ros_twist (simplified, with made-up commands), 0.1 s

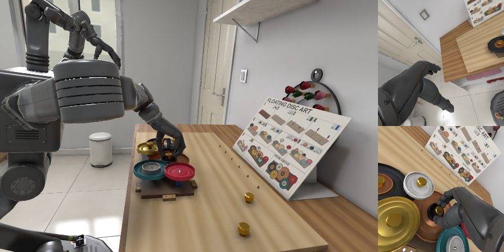R 421 -266 75, -1 0 -100, 96 -27 -1, 30, tips 15 24 125, 24 70 126, 6 69 125, -10 40 62, -22 40 55. L 280 249 348, 0 -1 -100, -100 0 0, 96, tips 15 12 123, 21 -106 124, 4 -106 125, -13 -107 122, -28 -104 102. Base. Camera 158 -883 372, 46 84 -27, 89 -46 7

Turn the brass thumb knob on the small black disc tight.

right_twist: {linear: {x: -0.004, y: -0.005, z: 0.004}, angular: {x: -0.03, y: 0.01, z: 1.65}}
right_gripper: {position: 0.031}
right_thumb: {thumb_x: 0.000, thumb_y: 0.000, thumb_z: 0.000}
right_index: {index_x: 0.000, index_y: 0.000, index_z: 0.000}
right_middle: {middle_x: 0.000, middle_y: 0.000, middle_z: 0.000}
right_ring: {ring_x: 0.000, ring_y: 0.000, ring_z: 0.000}
right_little: {little_x: 0.000, little_y: 0.000, little_z: 0.000}
left_twist: {linear: {x: 0.000, y: 0.000, z: 0.000}, angular: {x: 0.00, y: 0.00, z: 0.00}}
left_gripper: {position: 0.096}
left_thumb: {thumb_x: 0.000, thumb_y: 0.000, thumb_z: 0.000}
left_index: {index_x: 0.000, index_y: 0.000, index_z: 0.000}
left_middle: {middle_x: 0.000, middle_y: 0.000, middle_z: 0.000}
left_ring: {ring_x: 0.000, ring_y: 0.000, ring_z: 0.000}
left_little: {little_x: 0.000, little_y: 0.000, little_z: 0.000}
cmd_vel: {linear: {x: 0.000, y: 0.000}, angular: {z: 0.00}}
